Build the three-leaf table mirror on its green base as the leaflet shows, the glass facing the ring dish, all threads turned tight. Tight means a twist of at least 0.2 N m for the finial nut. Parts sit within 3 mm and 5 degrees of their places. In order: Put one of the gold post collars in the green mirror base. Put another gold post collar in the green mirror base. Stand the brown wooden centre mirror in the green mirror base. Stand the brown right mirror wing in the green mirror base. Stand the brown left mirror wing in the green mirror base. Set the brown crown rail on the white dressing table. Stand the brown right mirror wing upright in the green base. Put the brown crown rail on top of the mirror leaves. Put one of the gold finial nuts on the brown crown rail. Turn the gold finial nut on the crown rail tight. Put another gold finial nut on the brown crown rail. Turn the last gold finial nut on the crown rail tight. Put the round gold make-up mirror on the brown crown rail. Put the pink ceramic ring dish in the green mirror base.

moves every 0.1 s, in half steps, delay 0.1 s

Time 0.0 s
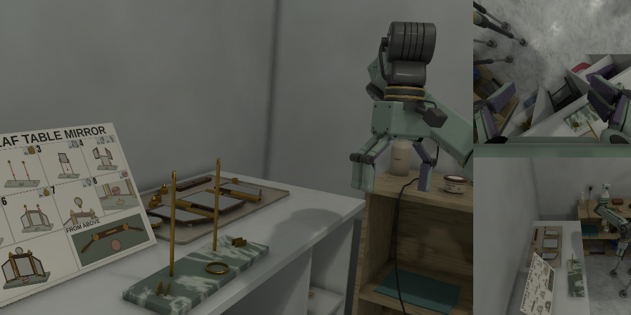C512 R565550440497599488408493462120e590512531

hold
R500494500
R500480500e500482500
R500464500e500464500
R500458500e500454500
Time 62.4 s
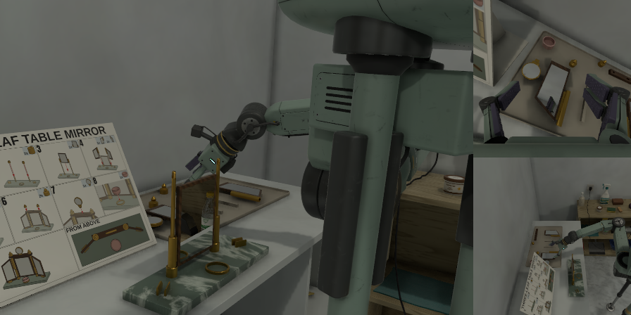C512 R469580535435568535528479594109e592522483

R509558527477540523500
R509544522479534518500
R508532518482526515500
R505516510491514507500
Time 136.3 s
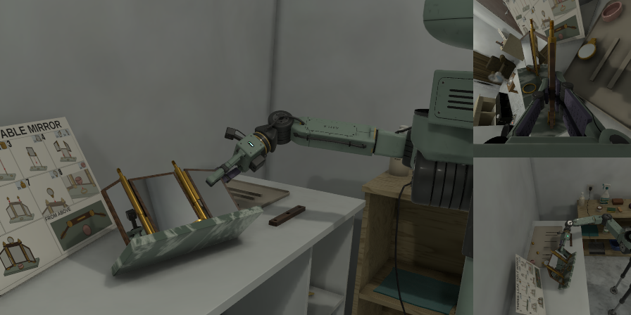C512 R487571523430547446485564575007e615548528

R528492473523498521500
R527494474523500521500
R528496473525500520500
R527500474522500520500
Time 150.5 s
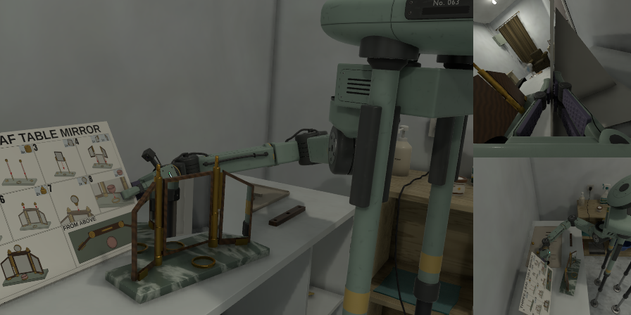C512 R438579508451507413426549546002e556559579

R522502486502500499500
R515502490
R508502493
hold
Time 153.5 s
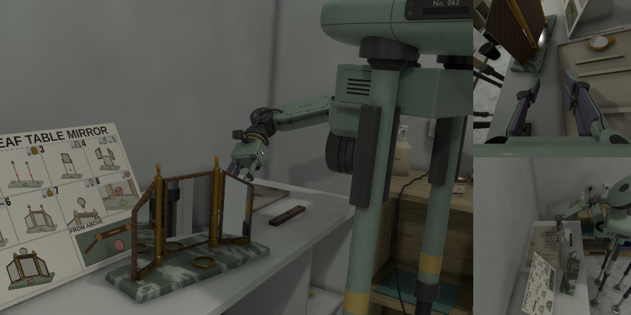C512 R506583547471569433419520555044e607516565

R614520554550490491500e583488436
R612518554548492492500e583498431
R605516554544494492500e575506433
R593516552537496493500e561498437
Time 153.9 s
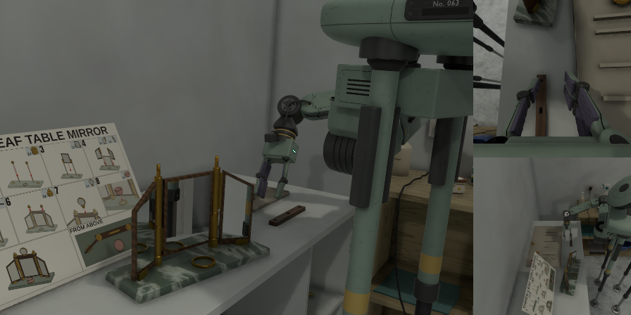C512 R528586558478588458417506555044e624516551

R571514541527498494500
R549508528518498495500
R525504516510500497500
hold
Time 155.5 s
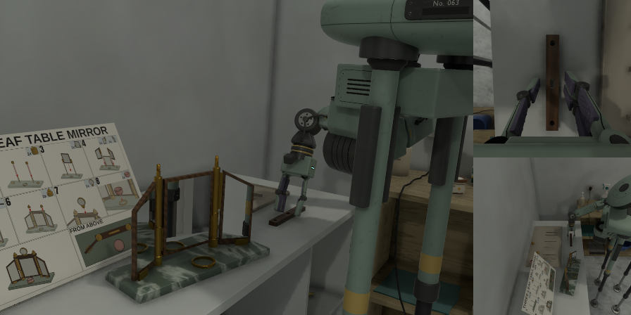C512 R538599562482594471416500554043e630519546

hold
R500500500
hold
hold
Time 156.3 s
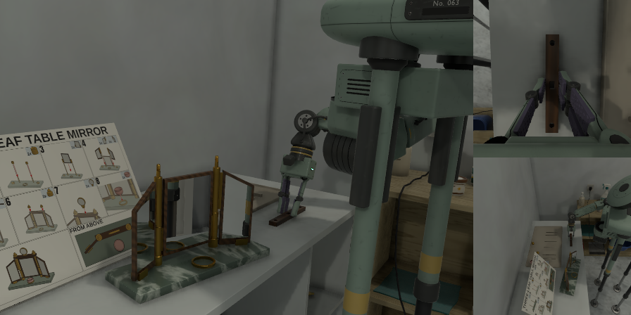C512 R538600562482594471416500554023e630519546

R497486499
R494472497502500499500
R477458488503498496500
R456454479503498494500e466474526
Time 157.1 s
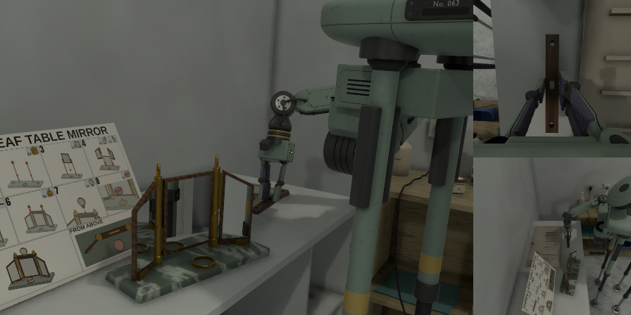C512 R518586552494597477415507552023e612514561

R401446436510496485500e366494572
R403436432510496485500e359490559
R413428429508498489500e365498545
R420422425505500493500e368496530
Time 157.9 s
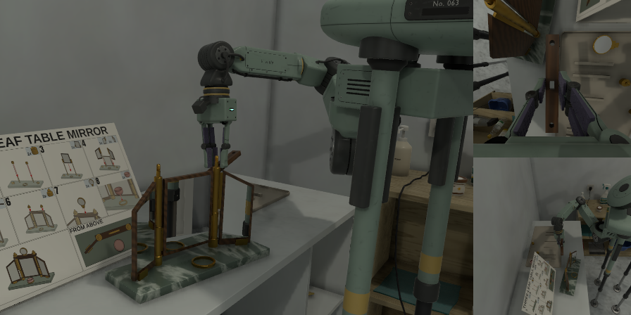C512 R485555522505599487416511553023e560508574

R461414409493512513500e436482487
R467420399489514517500e437494489
R478436393488518520500e442500491
R487454386488520523500e441510492
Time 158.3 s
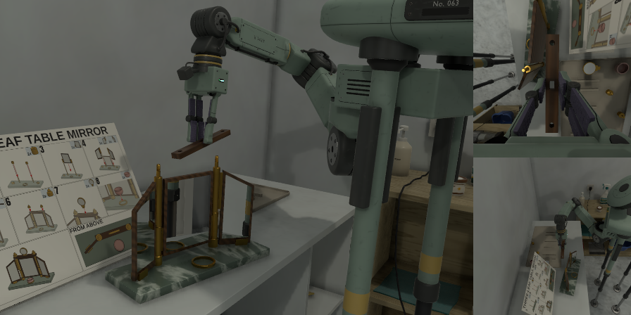C512 R478538501492598482421505561023e546505571

R497480387487520521500e437520494
R506504394487516518500e450512491
R507518418491512512500e469498490
R508522443493508508500e475504491
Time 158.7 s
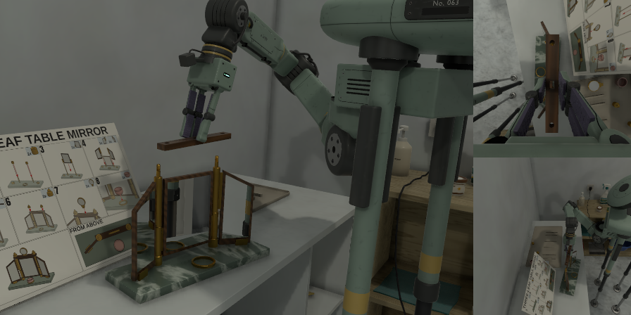C512 R478537480478595477429500570023e536506569

R505514472e481512499
hold
R500502500
hold
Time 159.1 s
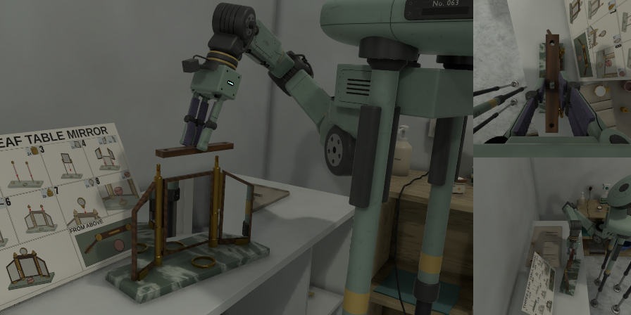C512 R479539477476594476430500571023e533507569

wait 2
R493506508
R486510517
R482516521
R481520520
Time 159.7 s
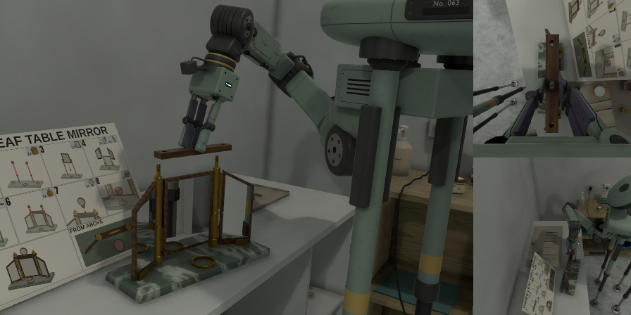C512 R477541479476594476430500571023e534509570

R487518514
R495514507
R499512503500502500500
R500514500
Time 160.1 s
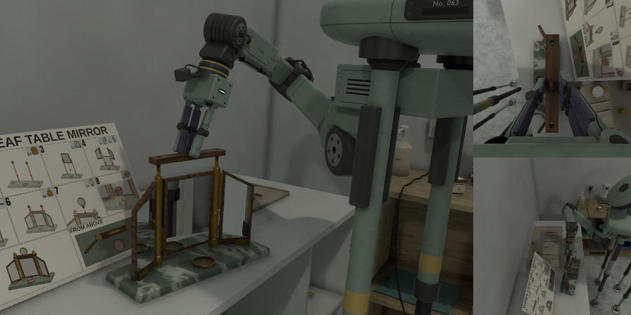C512 R475544481476594476430500571023e534512571

R500516500
R500516500
R500510500
R500504500
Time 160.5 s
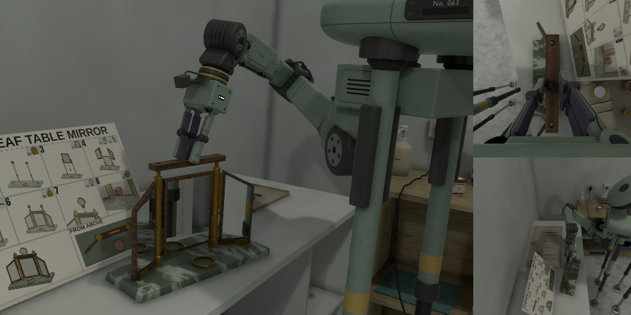C512 R475547481476594476430501572023e534513572

hold
R499502498
R500502500
R501504502
R501506502
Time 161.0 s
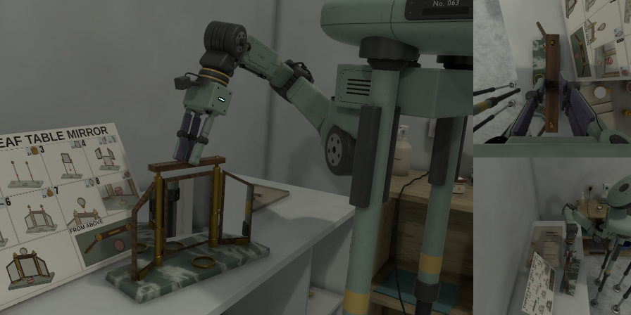C512 R475548481476594475430500571023e535513572

R500510500
hold
hold
hold
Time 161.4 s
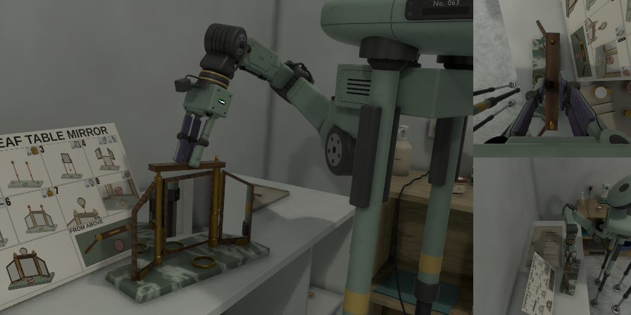C512 R475549481475594476430500571023e534513572

R500504500
R500506500
R500510500
hold
R500512500
hold
R500500500500500500500
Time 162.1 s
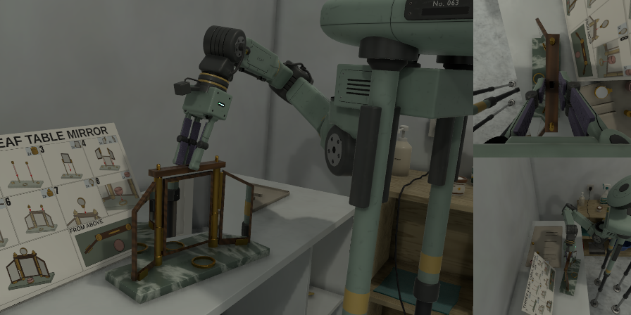C512 R475550481476594476430500571023e534513572

hold
R500500500500500500513
hold
hold
hold
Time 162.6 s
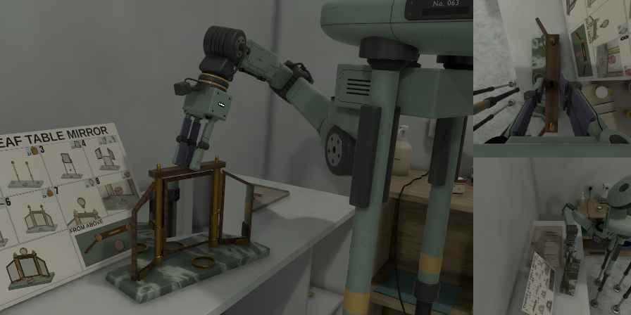C512 R475550481476594476430500571034e534513572

hold
hold
R498486501
R497470504500500500510
R493456513502498499500
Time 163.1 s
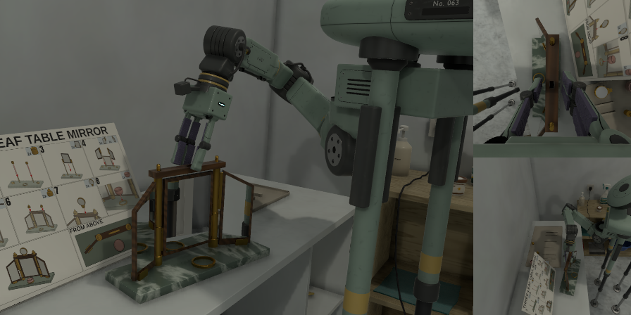C512 R475548481476594476430500571036e534512571

R487456530503496496500
R475466555505494493500
R467482577507492492500
R463508594510490490500
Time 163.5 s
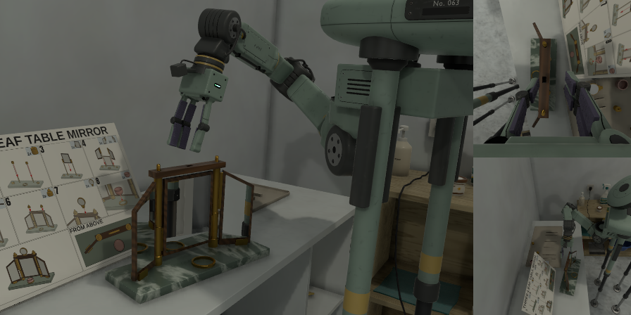C512 R472540489480595478428501569046e535512572

R462528605510488490500
R464546609511488491500
R466556608511490494500
R469562602511490494500
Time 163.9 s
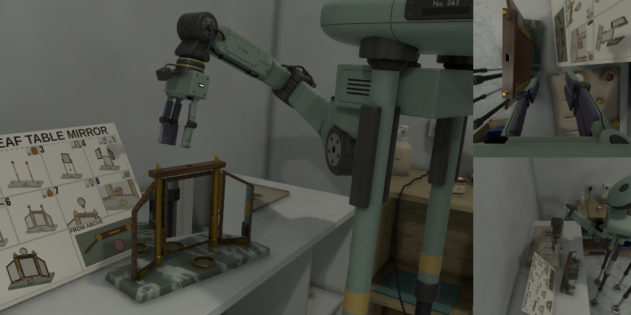C512 R464547511488598483422502563046e538520575

R471568601511492494500
R470572599511492496500
R467574598511494496500
R467576598511494496500
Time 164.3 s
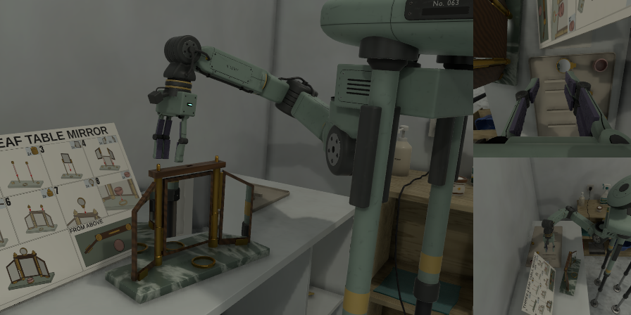C512 R458560531493599488419501558046e539527577

R465576597509494495500
R463574594509496495500e487534501
R460572593510496497500e481534499
R461570586511498496500
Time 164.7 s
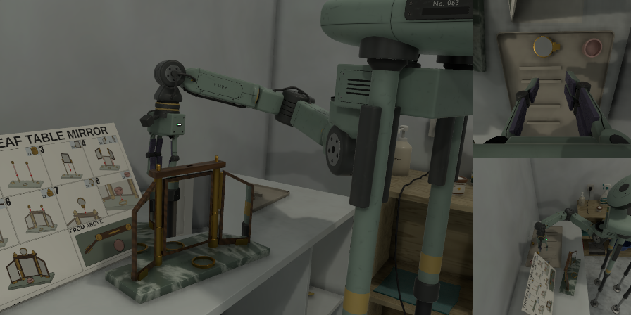C512 R450576551498600493417502555046e537534577

R463562578510498497500
R469548560508500498500
R478532542507500501500
R488516523
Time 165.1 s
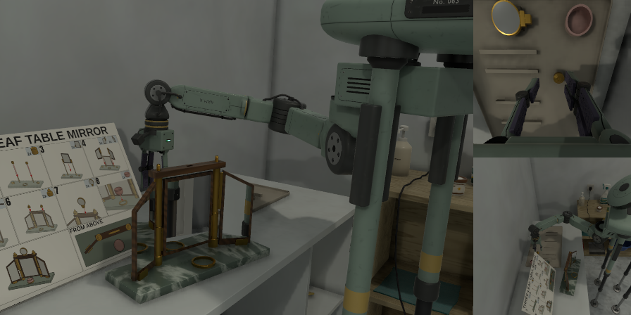C512 R444587565501600498416502554046e532537576

hold
hold
hold
hold
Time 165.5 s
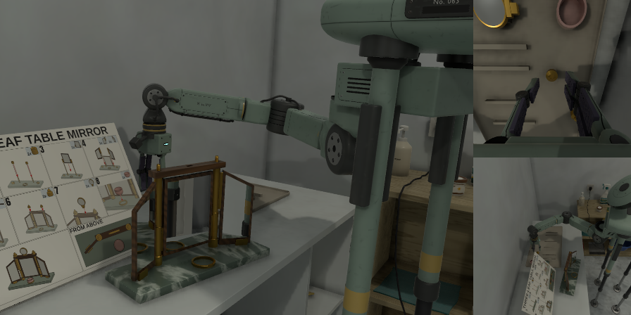C512 R443588567500600500416500554046e532538576

R500510500
R500520500
R502530499
R502534499
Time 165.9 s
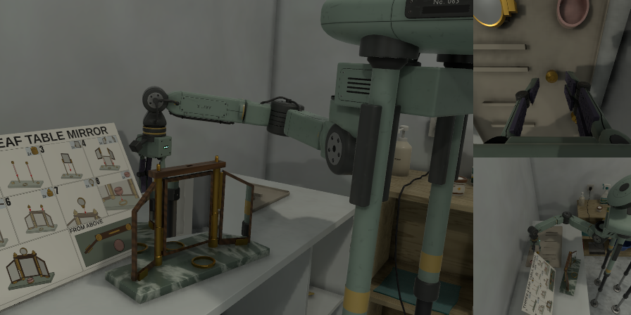C512 R443592567500600500416500554046e533539576

R500536500
R501532502
R500524500
R500514500500500500468
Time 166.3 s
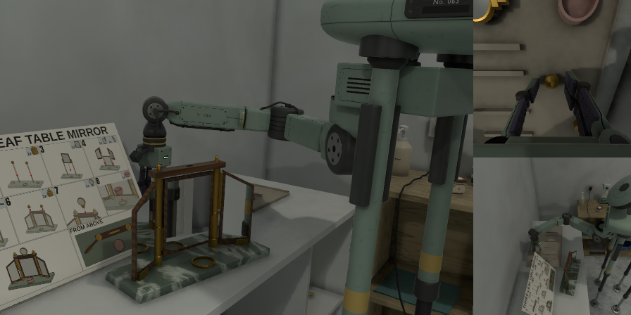C512 R443598567500600500416500554046e533542576

R500506500
hold
hold
R500500500
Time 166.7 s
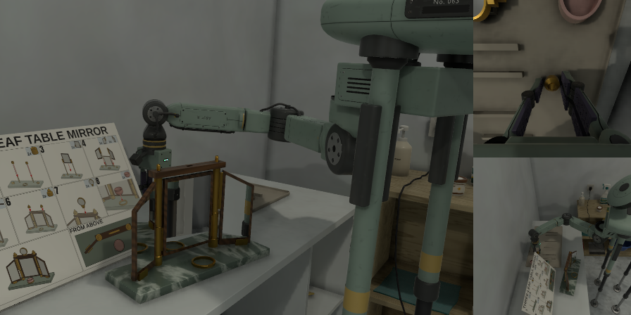C512 R443599567500600500416500554026e533543576

hold
hold
hold
hold
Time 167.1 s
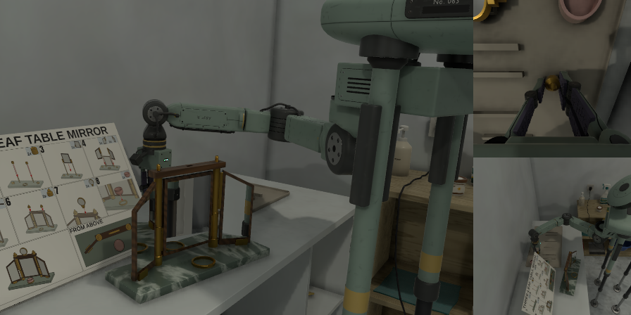C512 R443599567500600500416500554025e533543576

hold
R500486500500498500500
R502470495500496500500
R507448480500484500500
R514432463499468503500
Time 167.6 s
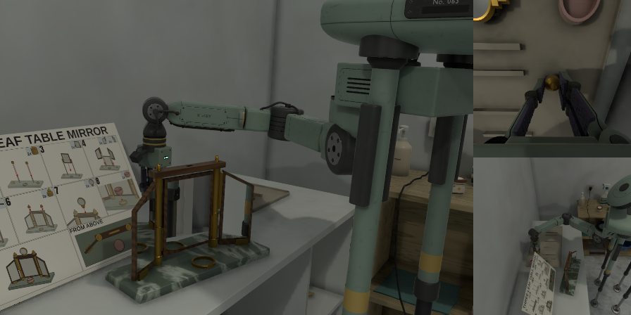C512 R443595566500600500415500552025e533540576

R521420443499448503500
R526420424499434503500
R527418408500420504500
R526420401498414505500e501450493
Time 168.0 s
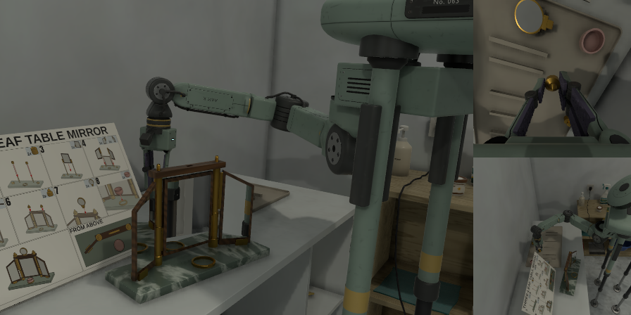C512 R448579553497600500401497515025e536532577

R524420398499412503500e494448489
R523420396500410504500e486440483
R519424394500410504500e479440479
R515426391502408504500e469452476
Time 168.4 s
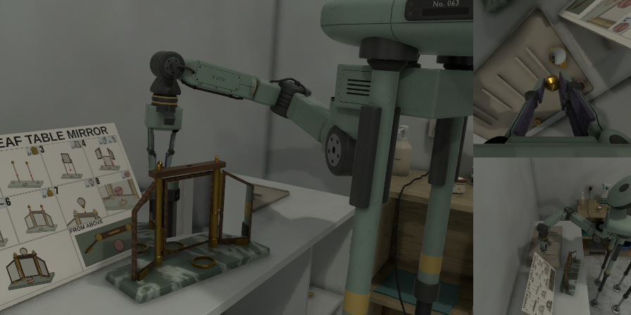C512 R453563533494600498411494454025e534520574

R513428388502406504500
R512434386504406503500
R512438381505404502500
R513446379505404502500
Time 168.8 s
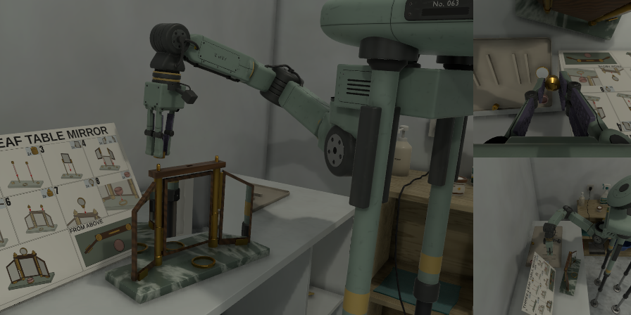C512 R456548509494600497459494409025e522515567

R515458378504404500500
R516470377506404499500e430464436
R517482381507410496500e436460430
R518492392506420494500e436478430
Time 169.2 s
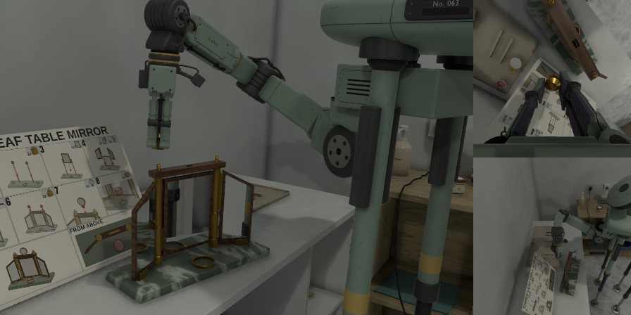C512 R459540484496600498527499404025e507508554

R514500414503438494500e443498442
R509504442503458496500
R505502472501480497500
R501502490
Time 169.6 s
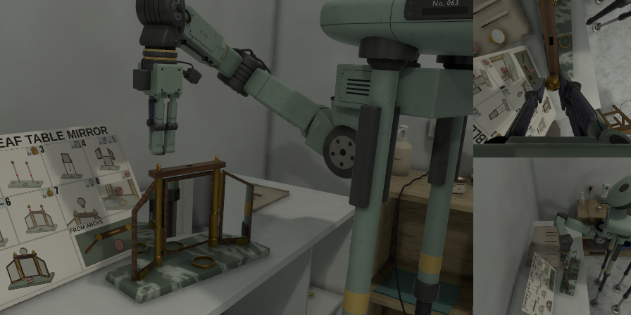C512 R461540468500600501563501422025e498508545

hold
R500500500500500500500
R501500502
R501506502499500503500
